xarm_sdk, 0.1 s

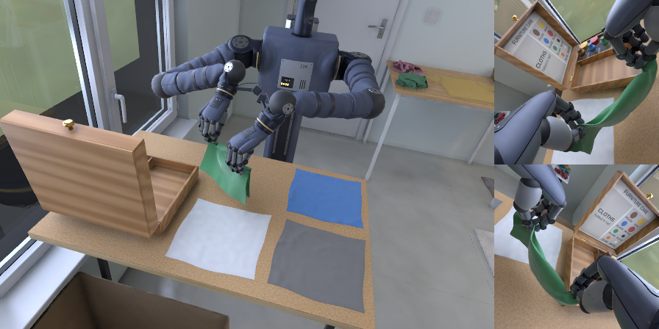R 472 -236 995, 0 0 -100, 90 -44 0, 0, tips 14 50 120, 19 56 126, 3 57 125, -13 50 122, -28 52 109. L 603 -136 995, 5 3 -100, -45 89 0, 0, tips 16 -41 123, 22 -57 125, 4 -56 125, -13 -51 122, -27 -54 110. Base. Camera 1394 -62 1569, -81 -5 -58, -13 99 9
right.set_servo_cartesian([471.6, -235.8, 995.5, 179.9, -0.2, 63.9])
right.set_gripper_position(0)
right.move_thumb(14.0, 50.1, 120.1)
right.move_index(18.5, 55.8, 125.8)
right.move_middle(3.0, 56.6, 125.4)
right.move_ring(-12.7, 49.7, 121.9)
right.move_little(-27.8, 52.2, 109.4)
left.set_servo_cartesian([603.1, -135.7, 995.3, 179.9, 3.1, -152.9])
left.set_gripper_position(0)
left.move_thumb(16.4, -41.4, 122.9)
left.move_index(21.6, -56.6, 125.3)
left.move_middle(4.0, -56.0, 124.6)
left.move_ring(-12.7, -51.3, 121.7)
left.move_little(-27.1, -53.9, 109.6)
base.move(0.0, 0.0, 0.0)

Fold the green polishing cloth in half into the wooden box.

right.set_servo_cartesian([470.8, -222.8, 995.3, 179.9, -0.2, 65.4])
right.move_thumb(18.2, 66.7, 111.4)
right.move_index(19.4, 38.6, 118.6)
right.move_middle(4.0, 49.5, 122.1)
right.move_ring(-12.7, 49.6, 121.8)
right.move_little(-27.7, 52.9, 109.4)
left.set_servo_cartesian([600.6, -119.6, 995.1, 179.8, 3.1, -151.4])
left.move_thumb(16.0, -50.3, 119.6)
left.move_index(20.9, -48.9, 122.4)
left.move_middle(4.3, -53.6, 123.3)
left.move_little(-27.0, -53.8, 109.6)
base.move(5.4, -0.1, -1.6)
